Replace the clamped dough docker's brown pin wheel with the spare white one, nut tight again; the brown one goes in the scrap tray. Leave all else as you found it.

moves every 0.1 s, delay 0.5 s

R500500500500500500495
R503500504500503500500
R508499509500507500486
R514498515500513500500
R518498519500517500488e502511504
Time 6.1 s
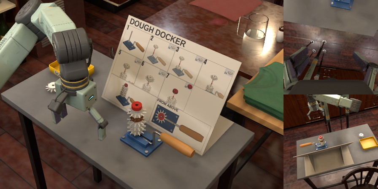C540 R466677428500600500585500448120e429643506

R520498521500518500500e498507505
R521498523500519500486e493499504
R521498523500519500500e493498504
R520498522501519499487e496500503
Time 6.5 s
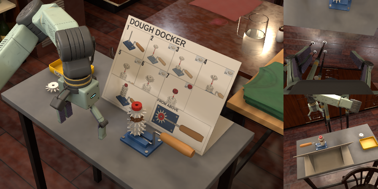C540 R469677431500600500580500439106e429646507

R520499522501519499500e498502502
R520500522500519500486e495497501
R521500523500519500500e495496501
R521500523500519499486e498498501
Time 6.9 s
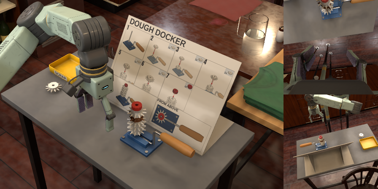C540 R478676441499600499560500420089e428648508

R521502522501520499500e501502501
R520503522501520499486e502502500
R520504522500519500500e502503500
R520506522500518500488
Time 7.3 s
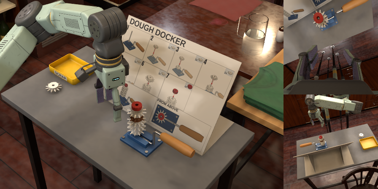C540 R486676450499600499536500407072e426647509

R518511520500518499500
R516518517501517499500e502510503
R510521510501511499500e497501502
R504520504501505500500e495498502
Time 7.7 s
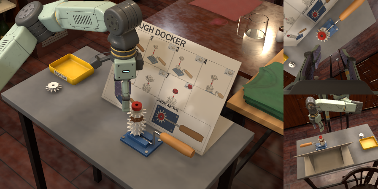C540 R495677459499600500509500400054e427648509

R500516501e496501503
R500511500
R500508500
R500505500
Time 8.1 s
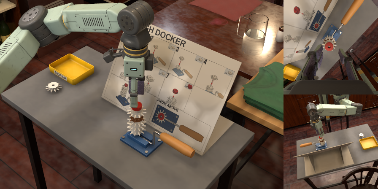C540 R501683466500600500486500401048e428652510

R500502500
hold
hold
R500502500499500500491
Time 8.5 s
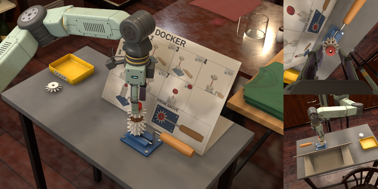C540 R501689467500600500485500401048e427652511

R500503500499500500468
hold
hold
hold
hold
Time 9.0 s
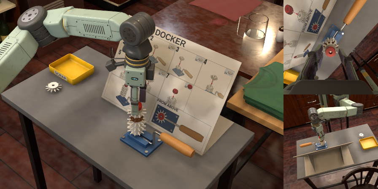C540 R501689467500600500485500401048e427653511

R500500500
hold
hold
hold
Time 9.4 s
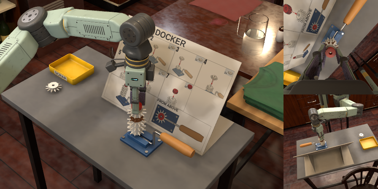C540 R501690467500600500485500401028e427653512

hold
R500500500501478500500
R500500500501456500500
R500500500501444500500
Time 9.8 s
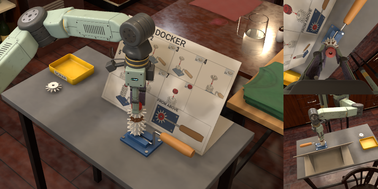C540 R501690467500600500485500401027e427654512

R500500500500444500500
R500500500500445500500
R500500500501445500500
R500500501501445500500e498494498
R500500501500446500500e500499499
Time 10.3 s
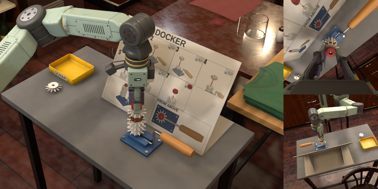C540 R501690467500600500515500401027e426651511

R500500501500445500500e501503501
R500500500500444500500
R500500500500444500500e501501500
R500500500500444500500e500500500
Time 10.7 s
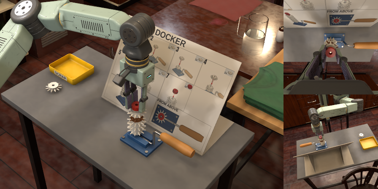C540 R501690466500600500587500450027e423644509

R499499500500445500500e501505502
R499499500500444500500
R499499500500444500500e500501500
R499499500500444500500e500500500
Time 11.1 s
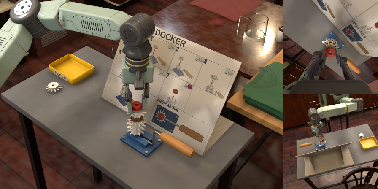C540 R501690467500600500596500527027e423644509

R499499500500446500500e499498500
R499499500500445500500e500499500
R499499500500444500500e500500500
R499499500500444500500e501503501
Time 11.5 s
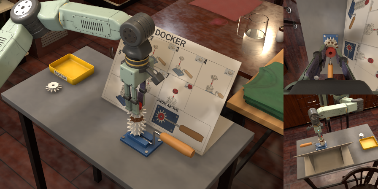C540 R501690467500600500547500588027e423644509

R500499499500444500500e500500500
R500499499500445500500e501502500
R500499499500445500500
R500499500500445500500e500501500
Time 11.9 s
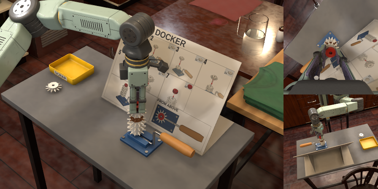C540 R501690467500600500471500596027e423644509

R500499500500444500500e500499500
R500499500500445500500e499496499
R500499499500445500500e499497499
R500499499500448500500
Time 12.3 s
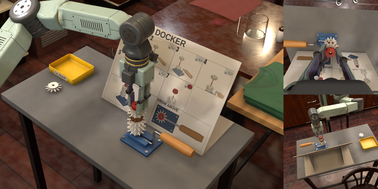C540 R501690467500600500411500546027e423644509

R500499500500466500500e498495498
hold
R500499500500498500500
hold
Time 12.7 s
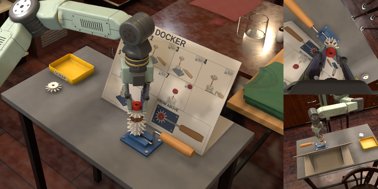C540 R501690467500600500405500469027e423643509

hold
R500499500500500500510
R500499500500500500509
hold
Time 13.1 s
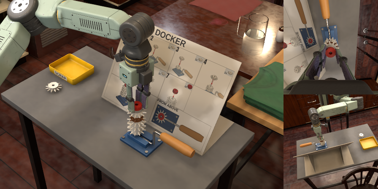C540 R501690467500600500425500434027e422642509

hold
R500500500500504500500
R500500500500522500500
R500500500500543500500
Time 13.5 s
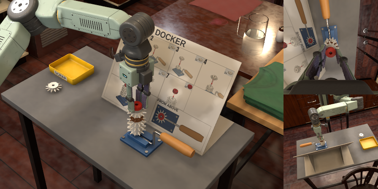C540 R501689467500600500425500434034e422642509

R500500500500554500500
R500500500500556500500e507519505
R500500500500556500500
R500501500500556500500
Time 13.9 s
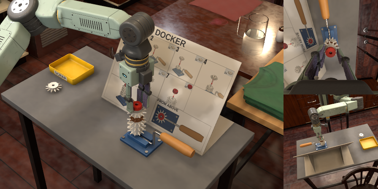C540 R501689467500600500417500444036e423643509

R500500500500555500500
R500500500500556500500e501502501
R500500500500556500500
R500500500500556500500e500499500
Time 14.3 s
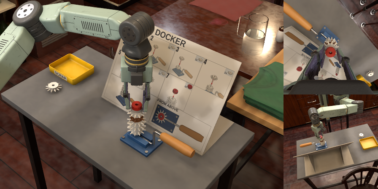C540 R501689467500600500402500519036e425650511

R501501500500556500500e500499499
R501500501500556500500
R500500500500556500500e499497499
R500500500500557500500
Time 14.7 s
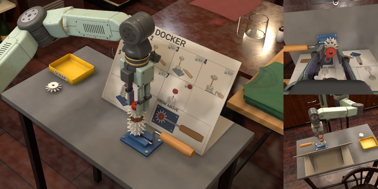C540 R501689467500600500445500583036e427653512

R500500500500556500500e499498500
R500500500500556500500e499499500
R500500500500556500500
R500500499500556500500e499499500
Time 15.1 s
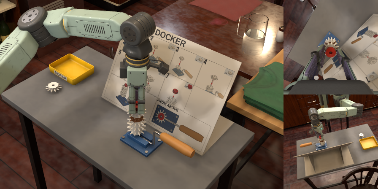C540 R501690467499600499522501598036e427653511

R500500500500555500500
R500500500500556500500e500502501
R500500500499557500500e499498500
R500500500500556500500
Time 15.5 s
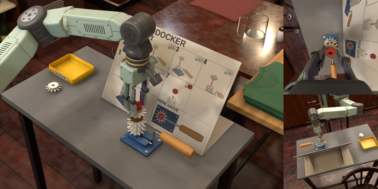C540 R501689467499600500586500551036e427653511

R500499500500555500500e499496499
R500500499500555500500
R500500500500556500500e500501500
R500501500500556500500e499498500
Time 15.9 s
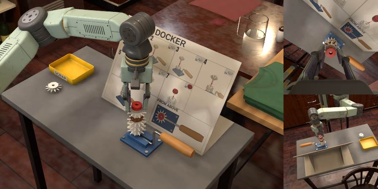C540 R501690467500600500599500483036e427654511

R500500500500556500500
R500499500500552500500
R500500500500533500500
hold
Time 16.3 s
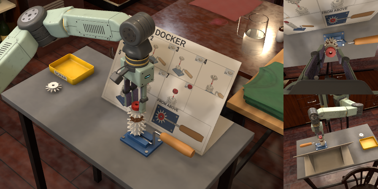C540 R501689466500600500549500413036e427653511

hold
R500500500500500500489
hold
hold
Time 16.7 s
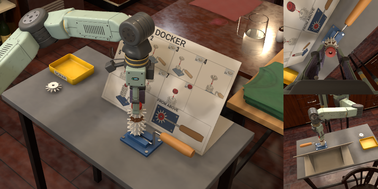C540 R501689467500600500482500402036e428656512

hold
hold
hold
R500500500500478500500
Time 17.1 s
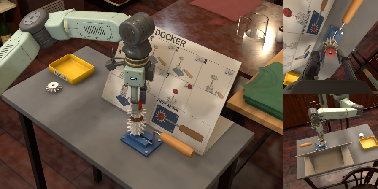C540 R501689467500600500480500402032e428656512

R500500500500455500500
R500500500500444500500e493481496
R500500500500445501500
R500500500500444500500
R500500500500444500500
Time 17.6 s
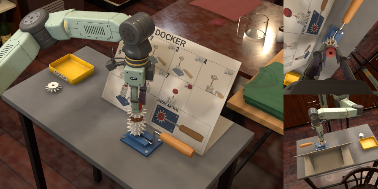C540 R501689467500600500480500402028e428656512

R500500500500444500500
R500500500500444500500e499496499
R500500500500445500500
R500500500500445500500e501502501
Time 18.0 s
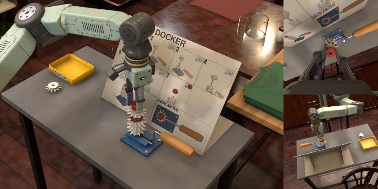C540 R501689467500600500557500418028e425648510

R500499500500445500500
R500499500500445500500e501504501
R500499500500443500500
R500499500500444500500e500501501
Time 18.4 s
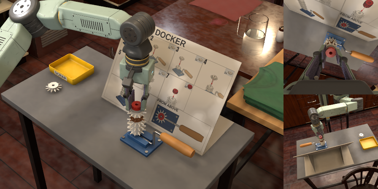C540 R501689467500600500599500485028e423644509

R500499500500444500500e500500501
R500499500500444500500e501503501
R500499500500444500500e500500500
R500499500500444500500e498497499
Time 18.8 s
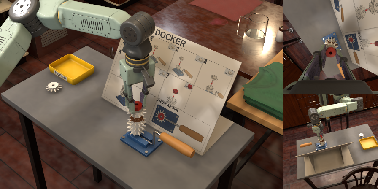C540 R501689467500600500580500560028e423644509

R500499500500444500500e499499500
R500499500501444500500e499499500
R500499500501445500500e501502501
R500499500500445500500e500500500
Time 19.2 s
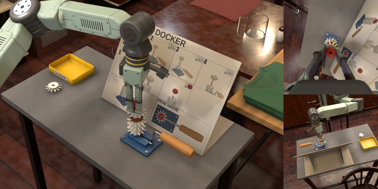C540 R501689467500600500512501599028e423645509

R500499500500444500500e500502501
R500499500500444500500
R500499500500444500500e500500500
R500499500500444500500e500499499
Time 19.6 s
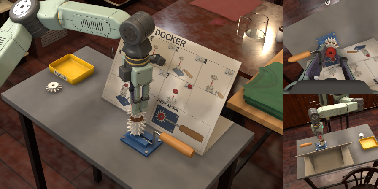C540 R501689467500600500437500577028e423644509

R500499500500444500500
R500499500501447500500
R500499500500467500500
R500499500500486500500
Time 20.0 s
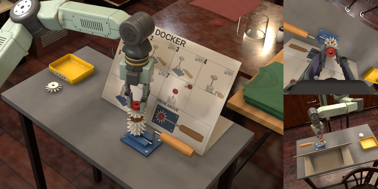C540 R501689467500600500400500508028e423644509

hold
hold
R500499500500501500508
hold
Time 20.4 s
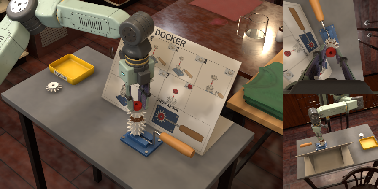C540 R501689467500600500422500438028e421639507

hold
hold
R500500500500503500500
R499500500500522500500e504510504
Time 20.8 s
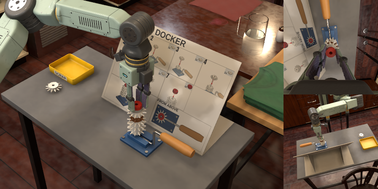C540 R501689467500600500425500434028e421639507

R499500500500543500500
R500501500500554500500
R500501500500556500500
R500500500500557500500
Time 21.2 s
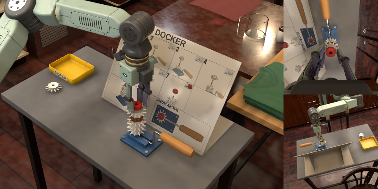C540 R501689467500600500425500434036e421639507

R500500500500555500500e508518504
R500501500501555500500
R500501500501555500500
R500500500500555500500e501502500
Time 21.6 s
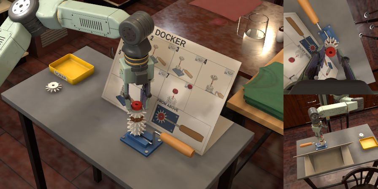C540 R501689467501600500401501489036e424646510

R500500500500556500500
R500500500500556500500e501499499
R500500500500556500500e500500500
R500500501500555500500
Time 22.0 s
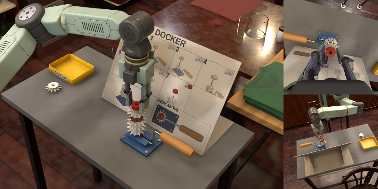C540 R501689467500600500423500564036e427653511

R500500500500556500500e500498499
R501500500500557500500
R500499500500557500500e499496499
R500501500500555500500e499498500
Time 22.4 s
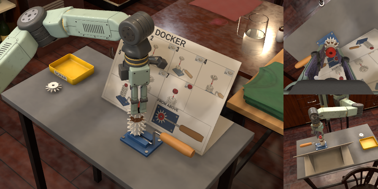C540 R501689467500600500493500600036e427653511

R500501500500555500500
R500500500500556500500e500499500
R500500500500555500500
R500500499500556500500e501499499
